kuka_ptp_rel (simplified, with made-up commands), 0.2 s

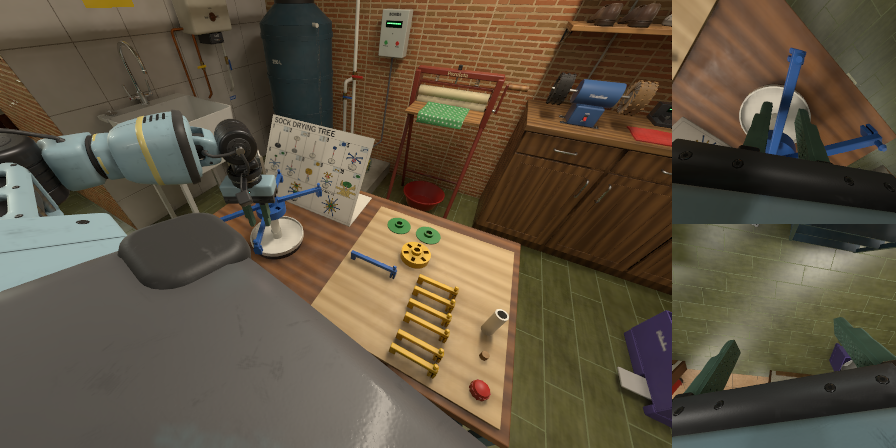R joints 113 74 -72 112 -76 114 -79, 367 -403 1197, 1 1 -100, 86 51 1, 110. L joints 75 92 -67 115 -91 84 -117, 338 488 1004, 1 -1 -100, -63 78 -1, 28. Torso joints 496. Base. Head 39 44. Camera 107 52 1424, 56 46 -69, 63 -78 0

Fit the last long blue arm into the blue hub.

R: PTP_REL {A1 -0.04, A2 -0.13, A3 -0.04, A4 -0.18, A5 -0.08, A6 -0.01, A7 -0.06}
L: PTP_REL {A1 2.00, A2 -4.03, A3 2.76, A4 0.12, A5 0.18, A6 4.99, A7 12.24}
